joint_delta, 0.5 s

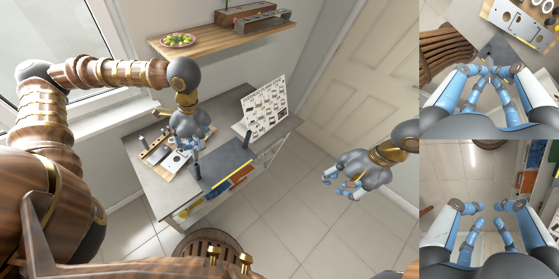R joints 91 84 -89 139 86 -95 47, 426 -411 248, 0 0 -100, 100 2 0, 38, tips 0 -29 179, 28 0 179, 0 29 178, -28 0 179. L joints 50 91 -79 141 99 -96 -40, 436 146 328, 1 1 -100, 66 75 1, 14, tips 0 17 176, 16 0 176, 0 -17 176, -17 0 176. Torso joints 428. Base. Camera 109 13 805, 60 13 -79, 21 -98 0

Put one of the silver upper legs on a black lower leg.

R500499499500499500499501t500500500i501500500m500499499r501500500 L497485476502476507504486t500478484i467500474m500533474r533500475 B500500500
